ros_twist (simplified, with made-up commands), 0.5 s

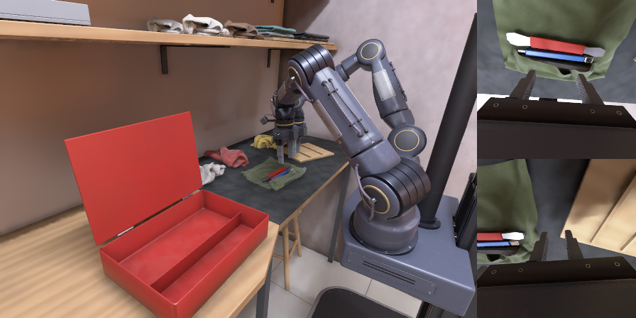R 465 -240 56, -9 1 -100, -6 -100 0, 28. L 436 -69 86, -13 1 -99, -7 -100 0, 70. Base. Camera 57 845 471, 51 -77 -38, -83 -56 2

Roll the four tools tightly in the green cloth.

right_twist: {linear: {x: 0.000, y: 0.000, z: 0.000}, angular: {x: 0.00, y: 0.00, z: 0.00}}
right_gripper: {position: 0.028}
left_twist: {linear: {x: 0.003, y: 0.000, z: -0.019}, angular: {x: -0.08, y: -0.05, z: -0.67}}
left_gripper: {position: 0.050}
cmd_vel: {linear: {x: 0.000, y: 0.000}, angular: {z: 0.000}}
